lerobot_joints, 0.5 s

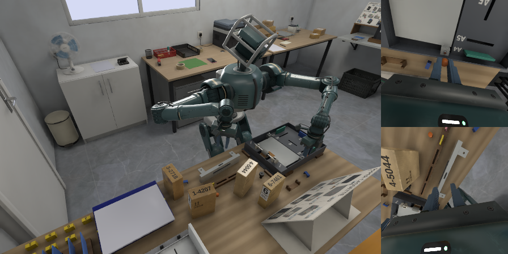R joints 118 83 -99 134 -74 101 -78, 293 -314 988, -1 0 -100, -76 -65 0, 30. L joints 97 31 -105 96 93 -78 64, 473 118 865, 2 1 -100, 1 100 1, 15. Torso joints 334. Base. Camera 879 -807 1673, -70 38 -61, 49 87 -2
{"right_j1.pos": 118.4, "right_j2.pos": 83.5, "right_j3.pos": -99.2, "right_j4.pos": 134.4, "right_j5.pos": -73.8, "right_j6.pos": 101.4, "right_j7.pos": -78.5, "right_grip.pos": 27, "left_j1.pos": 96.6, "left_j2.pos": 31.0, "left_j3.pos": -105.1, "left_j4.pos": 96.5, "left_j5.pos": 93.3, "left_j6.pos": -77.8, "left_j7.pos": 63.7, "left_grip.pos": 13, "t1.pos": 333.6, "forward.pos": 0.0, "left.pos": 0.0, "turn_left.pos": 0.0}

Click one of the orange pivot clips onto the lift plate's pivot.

{"right_j1.pos": 119.6, "right_j2.pos": 83.6, "right_j3.pos": -101.1, "right_j4.pos": 134.6, "right_j5.pos": -74.2, "right_j6.pos": 100.7, "right_j7.pos": -78.5, "right_grip.pos": 27, "left_j1.pos": 95.2, "left_j2.pos": 31.4, "left_j3.pos": -104.8, "left_j4.pos": 97.5, "left_j5.pos": 92.1, "left_j6.pos": -77.5, "left_j7.pos": 66.0, "left_grip.pos": 0, "t1.pos": 337.4, "forward.pos": -0.1, "left.pos": -0.1, "turn_left.pos": 0.0}
